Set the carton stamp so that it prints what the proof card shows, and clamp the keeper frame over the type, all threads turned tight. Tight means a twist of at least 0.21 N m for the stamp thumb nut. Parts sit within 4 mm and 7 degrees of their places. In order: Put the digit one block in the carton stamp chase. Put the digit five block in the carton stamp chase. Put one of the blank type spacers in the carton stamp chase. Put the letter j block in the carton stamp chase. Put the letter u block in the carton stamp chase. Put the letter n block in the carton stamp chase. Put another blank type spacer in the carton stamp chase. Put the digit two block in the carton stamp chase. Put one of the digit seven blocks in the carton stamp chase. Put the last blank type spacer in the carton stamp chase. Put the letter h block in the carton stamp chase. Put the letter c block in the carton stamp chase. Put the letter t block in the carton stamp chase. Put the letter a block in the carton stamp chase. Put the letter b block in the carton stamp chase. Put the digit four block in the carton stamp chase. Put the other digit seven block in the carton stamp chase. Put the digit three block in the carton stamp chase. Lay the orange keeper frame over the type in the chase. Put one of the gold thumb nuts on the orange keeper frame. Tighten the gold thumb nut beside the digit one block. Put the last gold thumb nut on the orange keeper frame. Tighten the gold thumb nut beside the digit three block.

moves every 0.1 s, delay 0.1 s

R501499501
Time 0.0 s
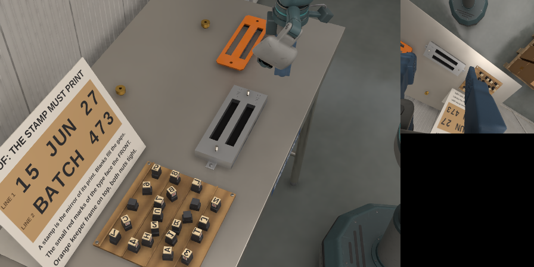C549 R544701466500600500490500401090e631601481

B503502500
B512507500
B524514500
B536521500
R499500498 B544526500
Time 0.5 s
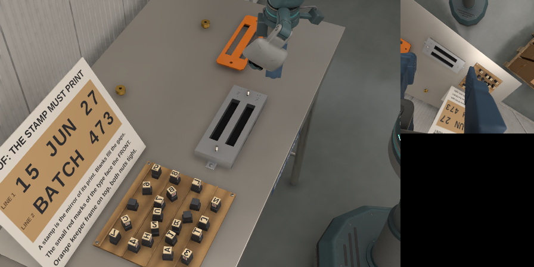C549 R536701463500600500490500401090e625601479

B549529500
B552531500
B551531500
B547528501
B540524501
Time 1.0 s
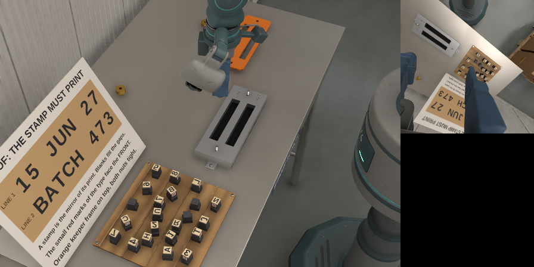C549 R507701450500600500489500401090e598601466

B531518500
B520511500
hold
hold
hold
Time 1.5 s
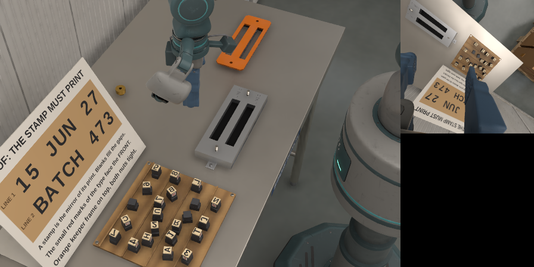C549 R496700444500600500490500401090e584600459

hold
hold
hold
hold
hold
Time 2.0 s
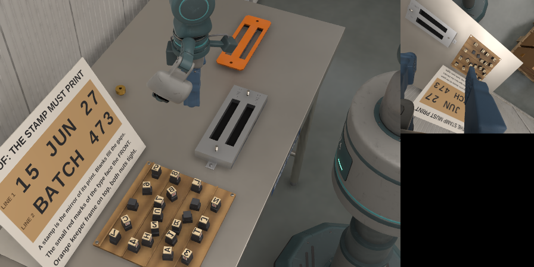C549 R496701444500600500490500401090e583601459

R501501501
R501507501e497509500
R501515500e498518500
R501521500e498523500
R501525501e496523500
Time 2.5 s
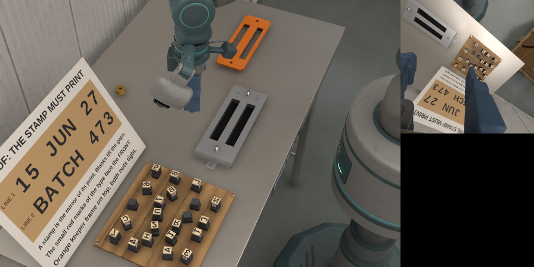C549 R496707444500600500490500401090e583607459

R502523501e497522500
R501520501e498522500
R501519500e498522500
R501519500e498522500
R501519500e498522500
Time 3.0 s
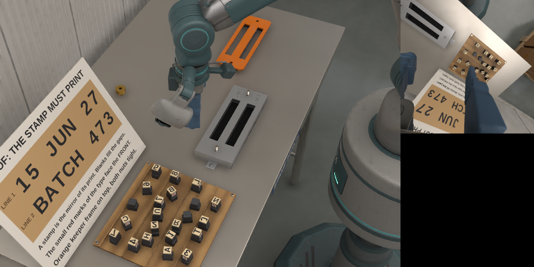C549 R496720444500600500490500401090e582618459

R501519501e498522500
R501515501e499521500
R502509501e500516500
hold
hold
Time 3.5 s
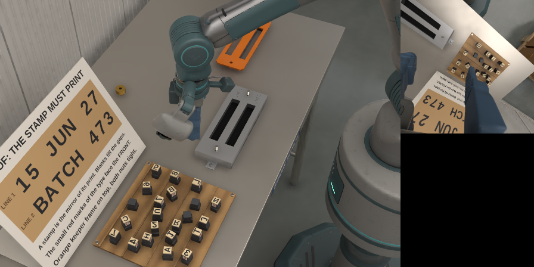C549 R496727444500600500490500401090e583626459

hold
hold
hold
R498508492500496500460
R495518481500489500460
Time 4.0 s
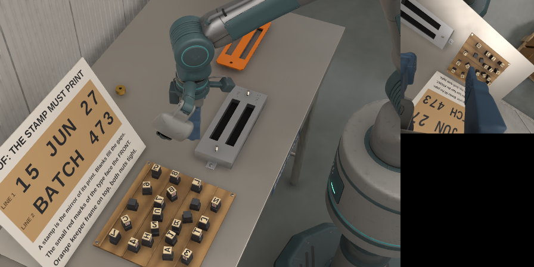C549 R496728443500600500492500400090e582627458

R492530470500478500460
R490538462500468500460
R489542458500459500460
R488543457499454501471
R489541460499457501500
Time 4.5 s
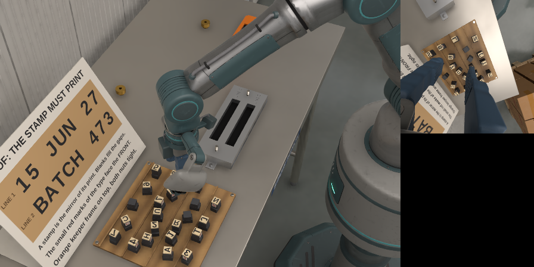C549 R490746425501600501545500411044e571634450

R491537464499464501500
R493533472499474501500
R495528481499483501500
R498522491499491500500
R500516497499496500500
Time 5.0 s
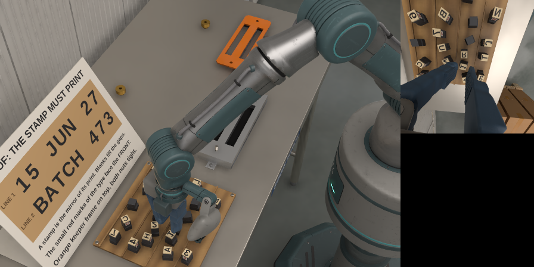C549 R485765409500600501584500445021e559646439

R501508500
hold
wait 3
R501498501
R502497502
hold
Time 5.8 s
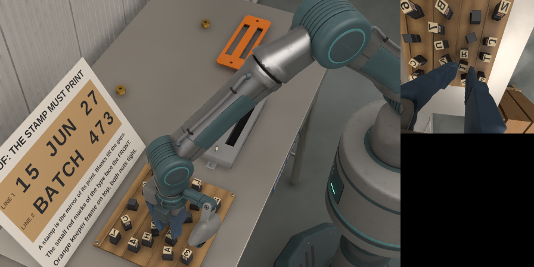C549 R485769409500600500585500447021e557648438

R501498501
hold
hold
R501507500500500501500
R500515500
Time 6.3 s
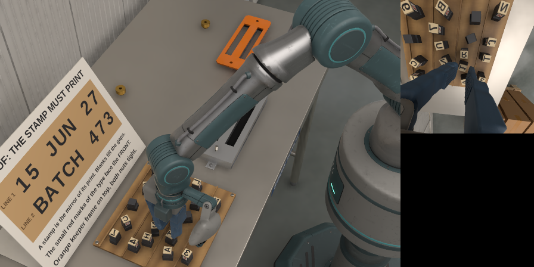C549 R485768409500600500585500447021e557648438

R500518500
R500515501
R501511501
R500506501
R500502501
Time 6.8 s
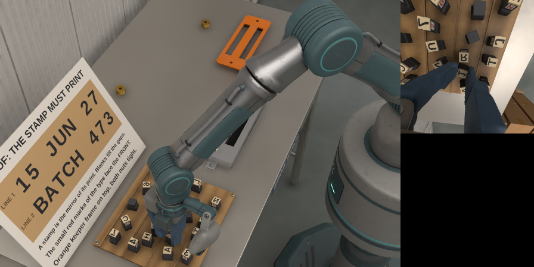C549 R485777409500600500585500447021e554652437

R500501502500500500491
hold
hold
hold
R502497501
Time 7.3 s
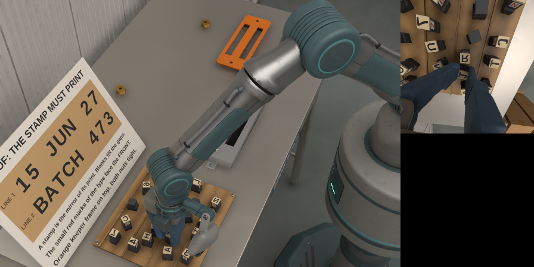C549 R485778409500600500585500447017e553653437

R502486501
R502473502500501500500
R504461511500504500500
R508460524500509500500
R514473542500519500500
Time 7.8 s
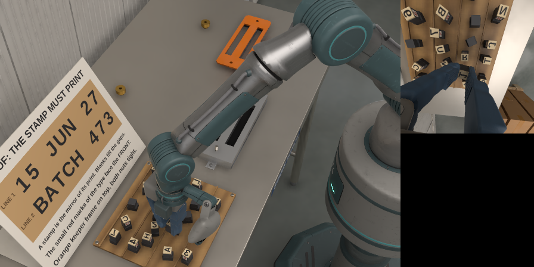C549 R486766412499600500582501443017e558647439

R518490556500530500500
R519499562500538500500
R520499562501544500500
R521499561501550500500
R521499560501554500500
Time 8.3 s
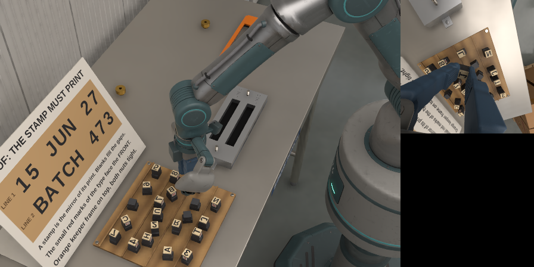C549 R495762442500600500529500404017e567636454

R520499559501555500500
R518499558501556501500
R518499557501556501500
R519499557500556500500
R519498558500556500500
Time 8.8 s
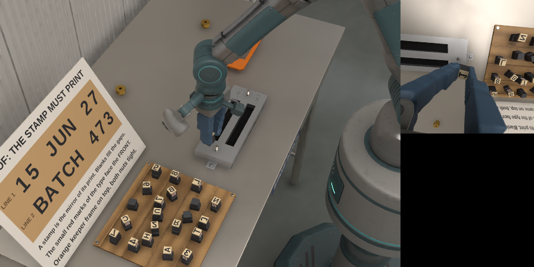C549 R506762473499600500431499427017e574631468

R519499560501555500500
R520499561501551500500
R520499561501546501500
R519499558501538500500
R517502552501530500500
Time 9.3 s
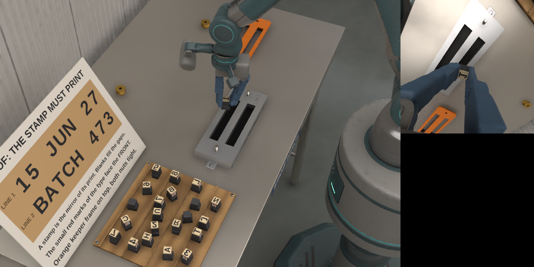C549 R517762509498600499402499520017e580629484

R513510539501522500500
R508518526501514500500
R504520513502507499500
R501516504
R500508499
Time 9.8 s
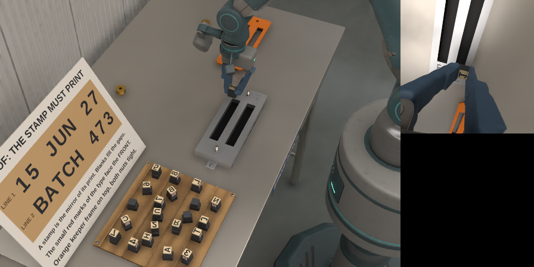C549 R521770522499600501410499543017e576633492

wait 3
R501499499
hold
R501499498
R501499497
hold
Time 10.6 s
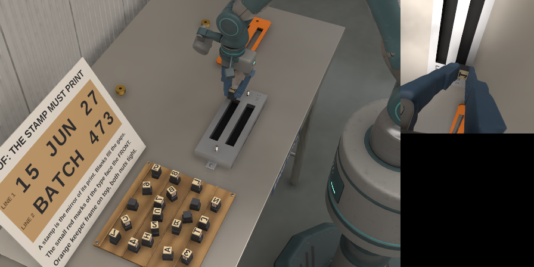C549 R521771521499600501410499543017e576633492

hold
hold
R505501497
R508502494
R506503495500500499500
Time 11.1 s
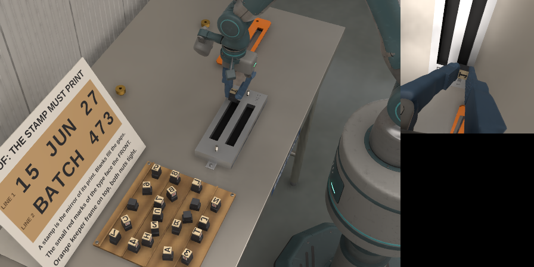C549 R523772520499600501410499543017e576633491

R502503497
R501503499
R501503500
R501505500
R501506499
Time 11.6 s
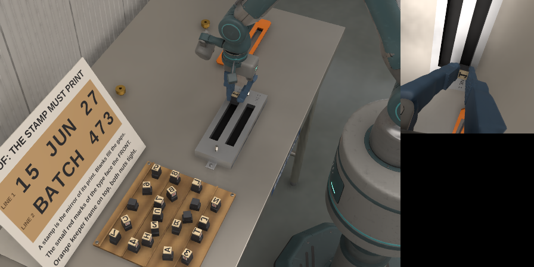C549 R523774519500600501409500543017e575634492

R501506500
R502505500
R502503500
R501500499
hold
hold
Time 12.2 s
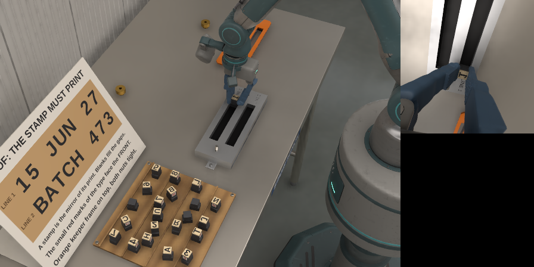C549 R523777520500600501410500543017e573635493

R501500499500500500510
R501500499500500500507
hold
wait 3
R500499500
R500497500
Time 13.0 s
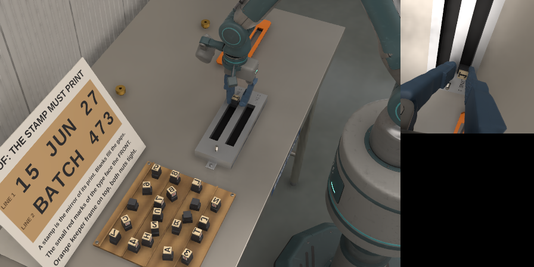C549 R523777520500600501410500543024e573635493

R500490499
R500479499
R494473490500496501500
R483474475500490500500
R472481462501481500500
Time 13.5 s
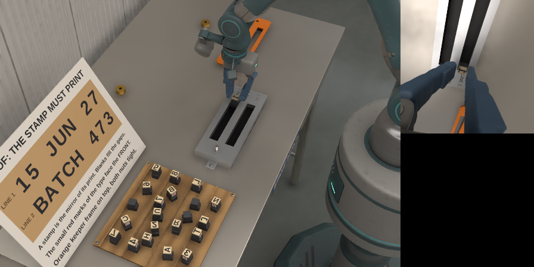C549 R521768517499600501408499539024e577631488

R466491454500472500500
R464498451500466500500
R463500450500461500500
R463499449499457500500
R464499450499455500500
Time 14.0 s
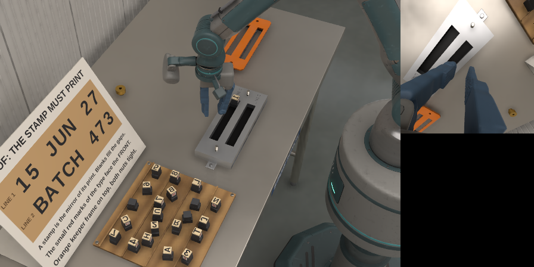C549 R502765492500600502402500479024e568635476

R464499450499456500500
R464500450499458500500
R465500452499463500500
R467499456499470500500
R472502463499478500500
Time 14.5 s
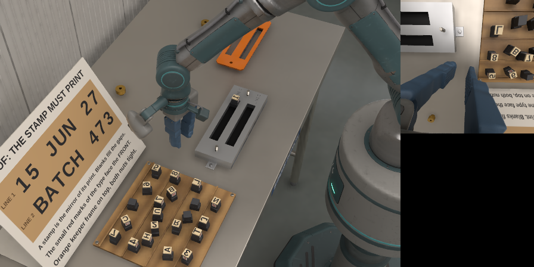C549 R484765468500600502439502421024e559642466

R479507471499484500500
R487512481499491501500
R494513492499496501500
R499510498
R500504500
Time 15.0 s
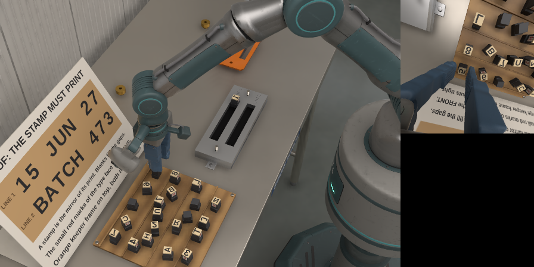C549 R473770455500600501462501408024e551650460

hold
R501499501
hold
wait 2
R501498502
hold
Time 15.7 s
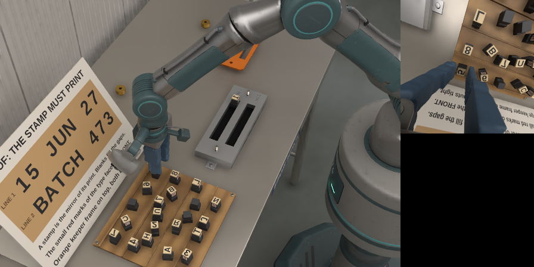C549 R473771455500600501462501408024e550650460

hold
hold
R502505500
R502510500499500500500
R501512500
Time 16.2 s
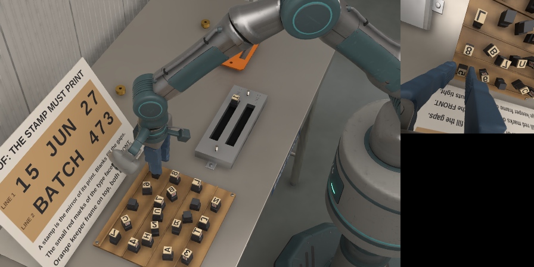C549 R473773455500600501462501408024e550650460

R501511501
R502508501
R502504501
R501502501
R501501502500500500488
